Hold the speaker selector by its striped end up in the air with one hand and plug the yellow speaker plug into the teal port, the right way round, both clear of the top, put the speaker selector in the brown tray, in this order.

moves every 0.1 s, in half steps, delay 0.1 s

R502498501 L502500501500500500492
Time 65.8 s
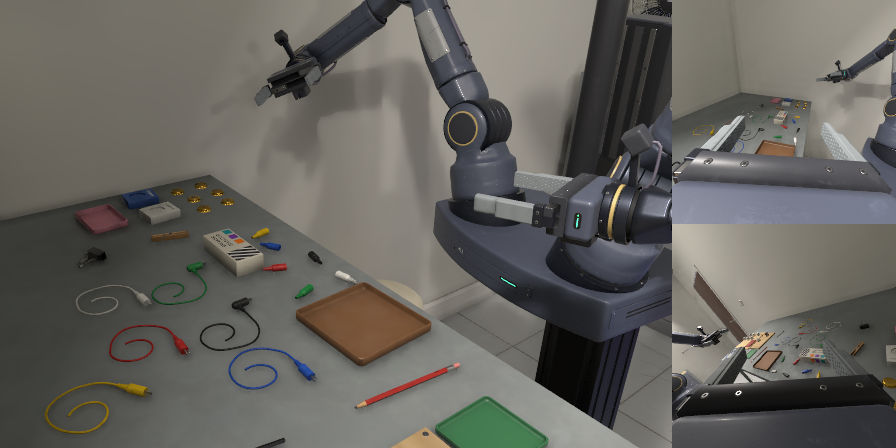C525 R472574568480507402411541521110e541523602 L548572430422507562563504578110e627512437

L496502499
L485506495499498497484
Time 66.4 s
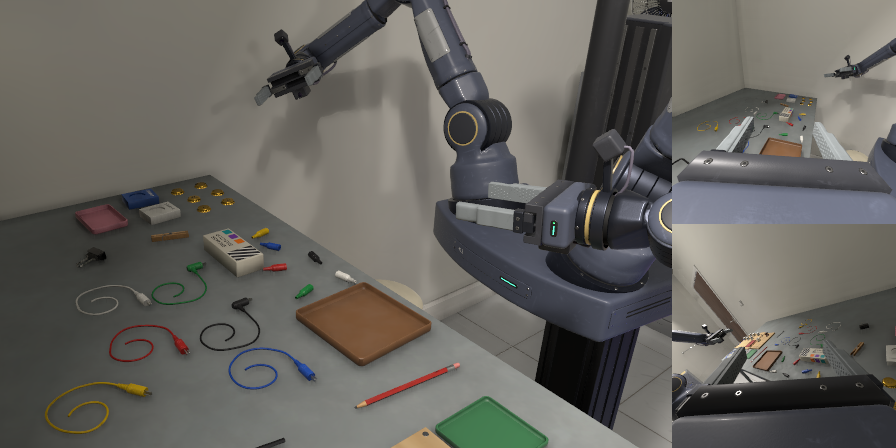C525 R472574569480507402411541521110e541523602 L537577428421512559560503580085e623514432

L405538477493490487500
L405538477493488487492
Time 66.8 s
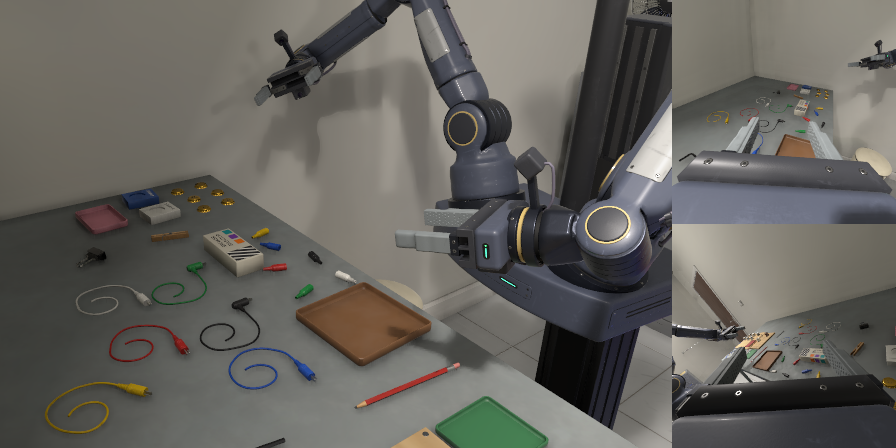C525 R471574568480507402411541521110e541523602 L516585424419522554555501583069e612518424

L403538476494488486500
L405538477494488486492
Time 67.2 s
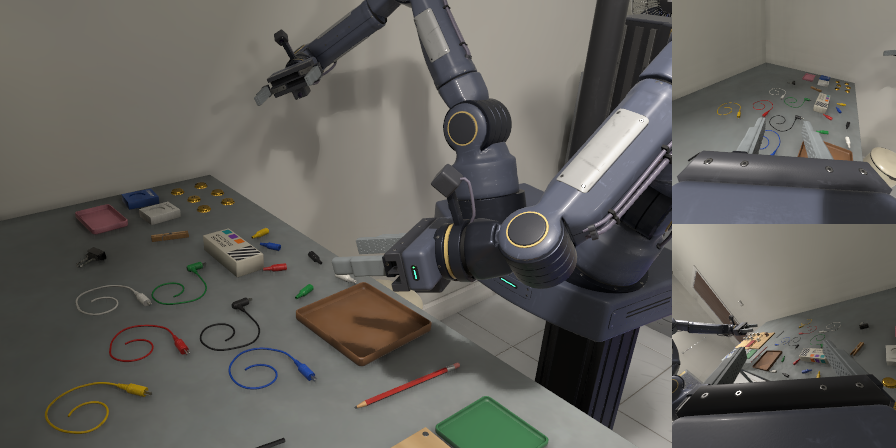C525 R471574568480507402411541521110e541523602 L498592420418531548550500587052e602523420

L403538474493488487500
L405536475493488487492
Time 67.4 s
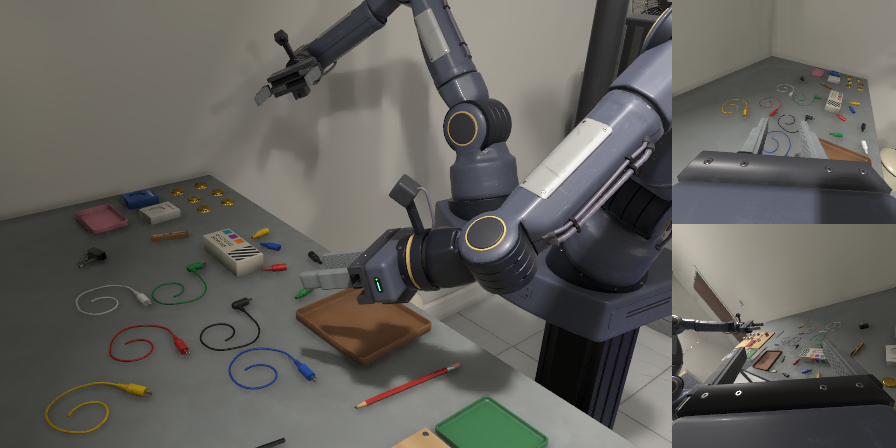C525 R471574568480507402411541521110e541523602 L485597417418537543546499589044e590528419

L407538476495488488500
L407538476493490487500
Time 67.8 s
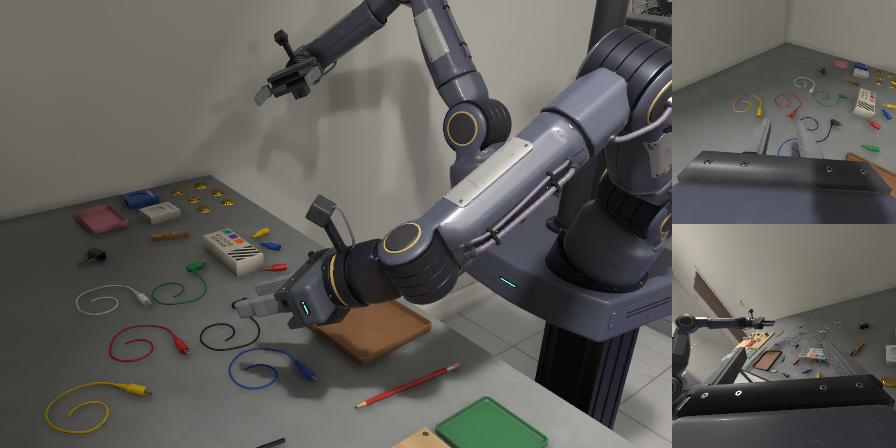C525 R471574568480507402411541521110e541523602 L465606413419547536540499592036e574538420

L414548480495490488500
L419558483495490490497
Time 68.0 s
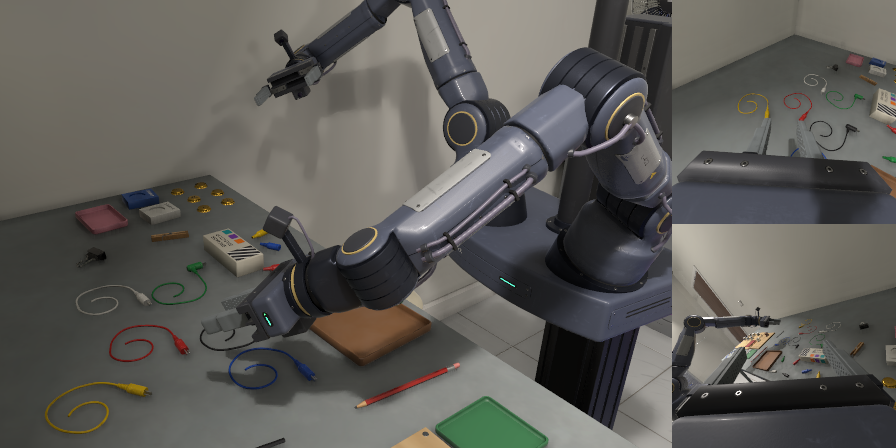C525 R471574569480507402411541521110e541523602 L455611411420551533537499593036e565544423

L433562488495490490500
L444562493496492492500
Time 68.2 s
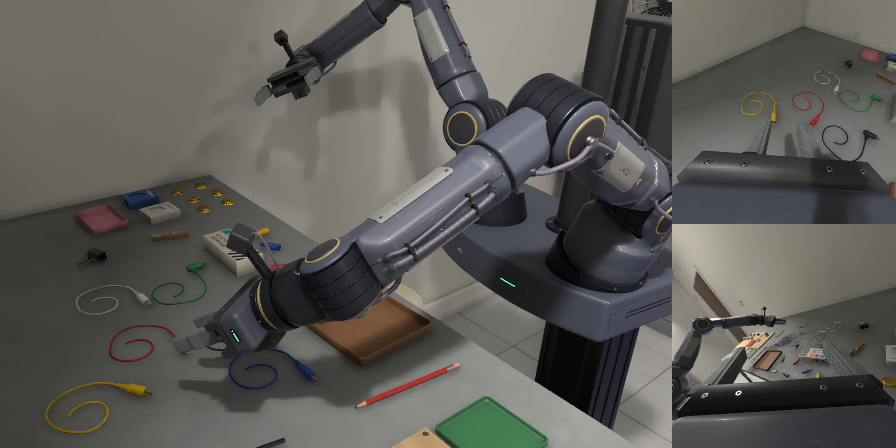C525 R471574569480507402411541521110e541523602 L448618410421554529535499594033e558552425

L460550494497494495500
L476534497497496497500
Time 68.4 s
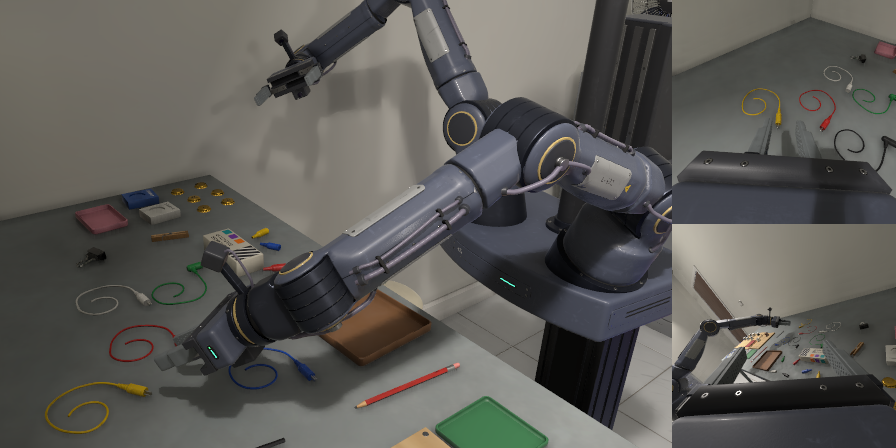C525 R471574569480507402411541521110e541523602 L443623410422556527533499595033e553559427

L489516496
L496506499
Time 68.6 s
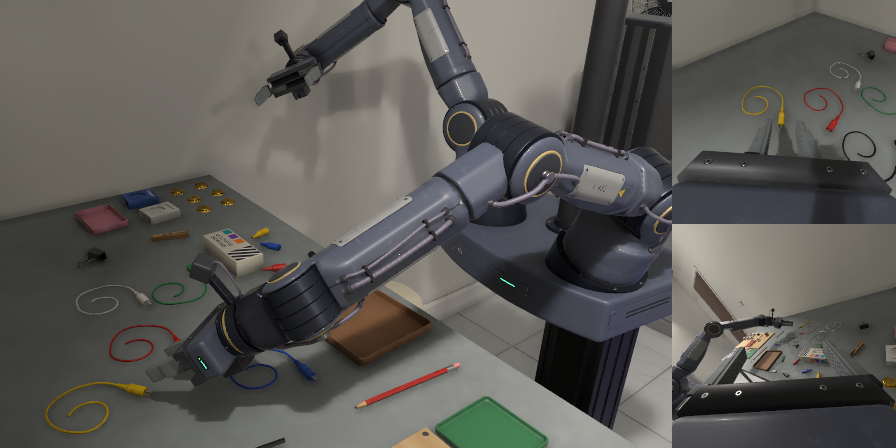C525 R471574569480507402411541521110e541523602 L441625410422557526532500595033e552560427

hold
hold
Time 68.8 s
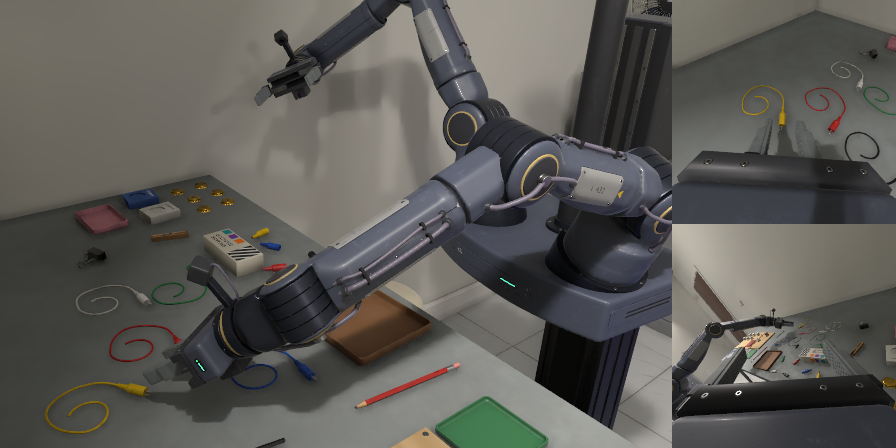C525 R471574569480507402411541521110e541523602 L441626409422557526532500595033e551562427

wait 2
L504498499
L506496500
hold
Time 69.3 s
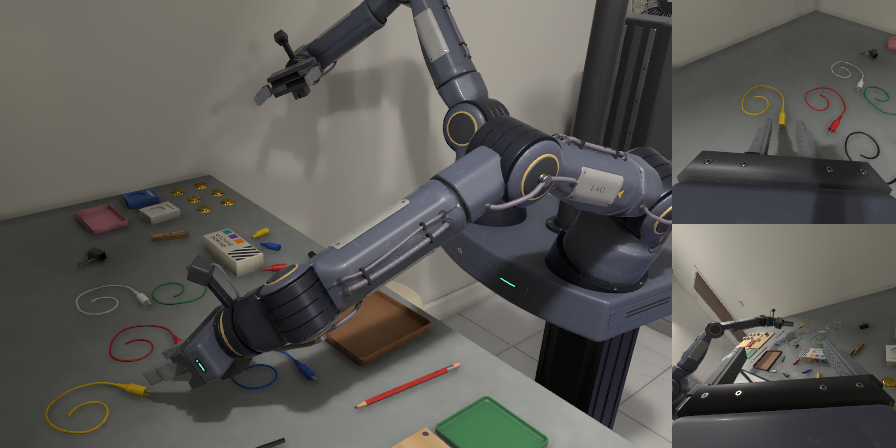C525 R471574569480507402411541521110e541523602 L441626409422557526532500595033e552561427

hold
hold
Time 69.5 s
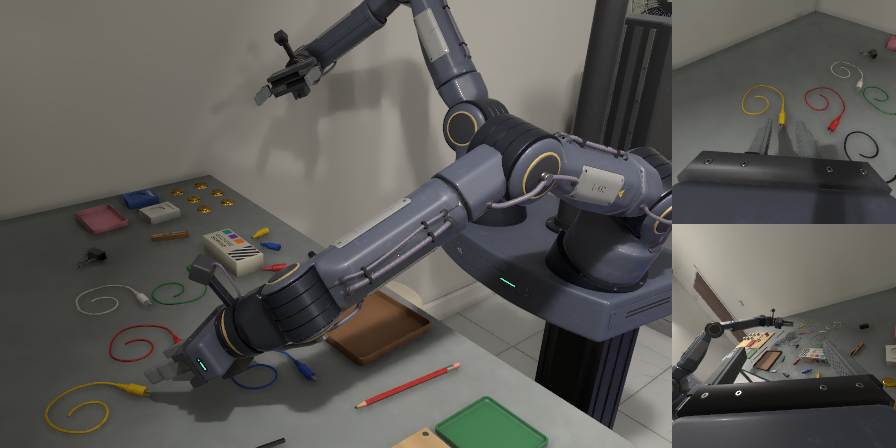C525 R471574569480507402411541521110e541523602 L441625409422557526532500595033e552561427

L498504499
L496508501
L489518503
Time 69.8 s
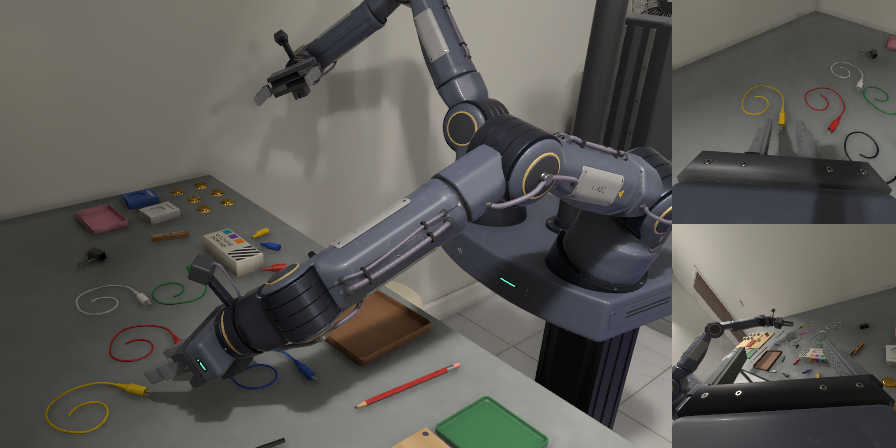C525 R471574569480507402411541521110e541523602 L441626410422557526532500595033e551562427

L482524505
L479530506
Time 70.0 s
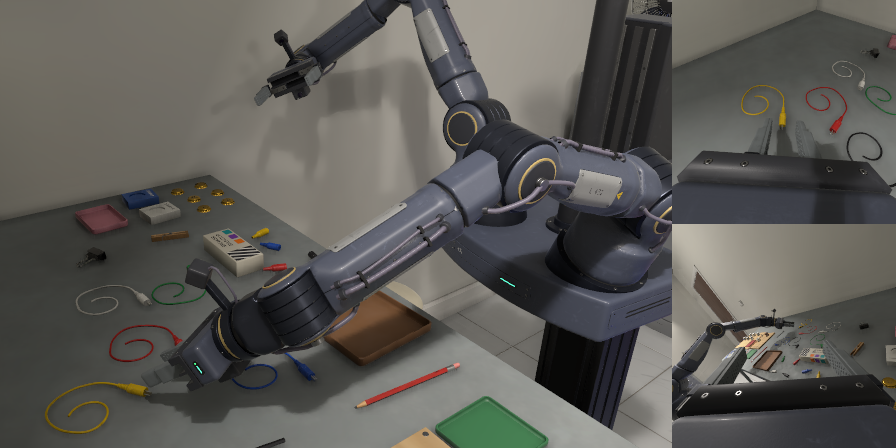C525 R471574569480507402411541521110e541523602 L439628410422557526532500595033e549566428

L479528506
L482524505
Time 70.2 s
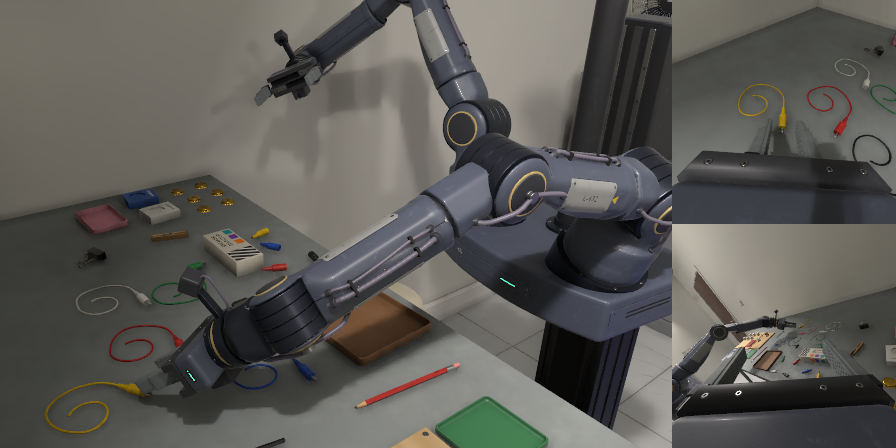C525 R471574569480507402411541521110e541523602 L437632411422557526532500595033e548571429

L486518504500500500467
L491512501
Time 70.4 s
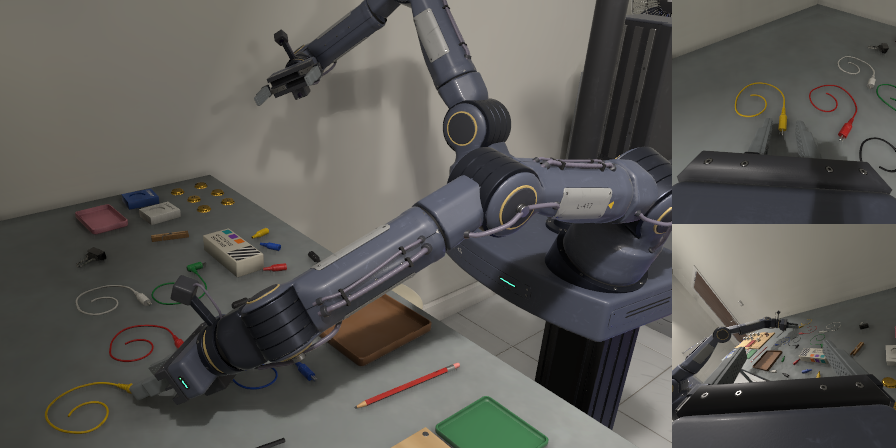C525 R471574569480507402411541521110e541523602 L435634411422557526532500595033e547573429

L495506503
L500502500
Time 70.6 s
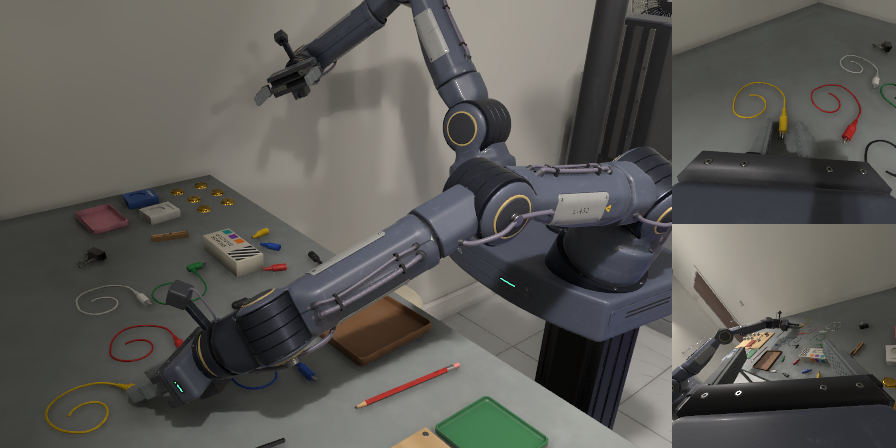C525 R471574569480507402411541521110e541523602 L433636412423558526532500595016e546577430

L502500501
hold
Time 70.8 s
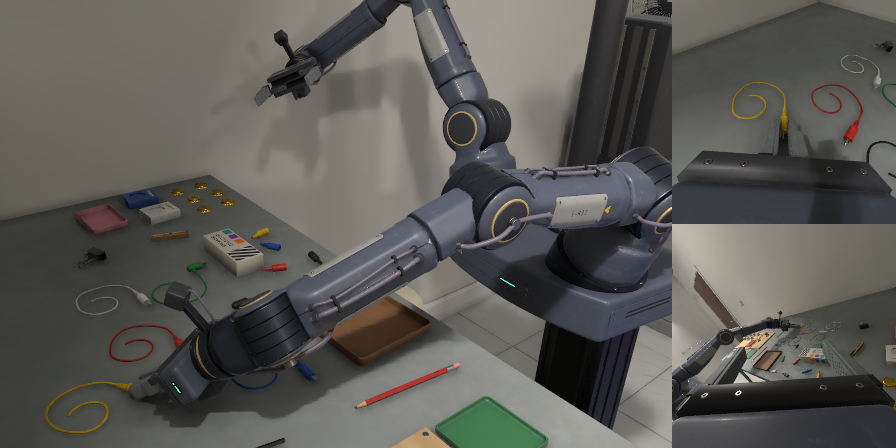C525 R471574569480507402411541521110e541523602 L433636412422557526532500595011e546577430

hold
R501498496501500503494 L504490501
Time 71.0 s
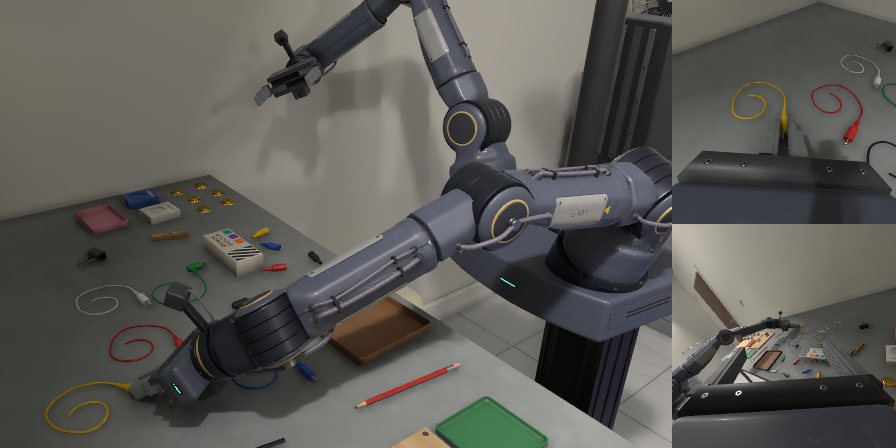C525 R471574569480507402411541521110e541523602 L433636412422557526532500595011e546577430

R500496492505498504487 L506478502
R500492487508496507500 L510456503
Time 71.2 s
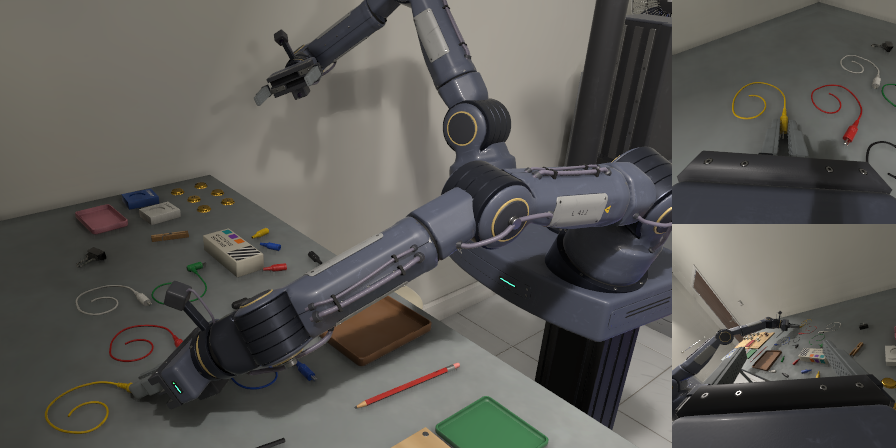C525 R471574568481508402411540521109e541522602 L433634412422558526532500595011e546576430

R499490483512494510482 L513438504
R498490479515494513500 L515422507
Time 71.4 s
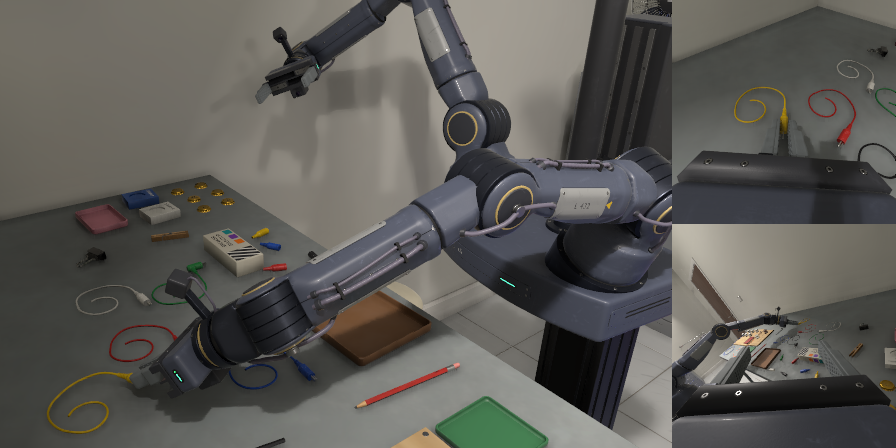C525 R471573567482510402409537521091e541522601 L434630412422557526532500595011e546573430

R495490475519492514493 L515412507
R495488475519492514500 L517408507
